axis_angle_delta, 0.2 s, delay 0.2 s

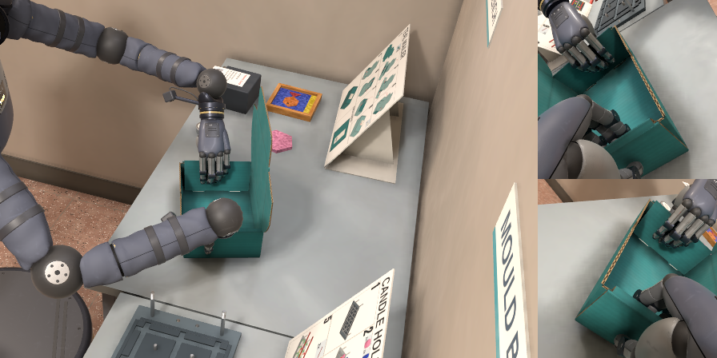R 544 -234 794, 0 4 -100, 6 100 4, 3, tips 15 42 122, 23 60 125, 4 61 125, -12 61 120, -27 61 108. L 561 7 805, -1 -6 -100, 3 100 -6, 16, tips 16 -35 122, 20 -66 126, 4 -67 125, -13 -67 121, -28 -64 109. Base. Camera 375 -1282 1838, 21 76 -62, 98 -18 11

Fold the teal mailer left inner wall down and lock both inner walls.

right position: 0.0 -0.2 -0.4; rotation: -0.54 0.50 -0.68 0.4; gripper: 0.0; thumb: 0.0 2.2 -1.0; index: -0.2 -1.8 -0.8; middle: 0.0 -0.7 -0.3; ring: 0.0 -0.4 -0.1; little: 0.0 -0.4 -0.1
left position: 0.2 0.3 -0.4; rotation: 1.00 -0.08 0.02 5.0; gripper: 0.0; thumb: 0.1 -2.1 -0.8; index: -0.1 2.5 -0.9; middle: 0.1 1.2 -0.5; ring: 0.0 0.5 -0.1; little: 0.1 0.2 0.0
base: 0.0 0.0 0.0
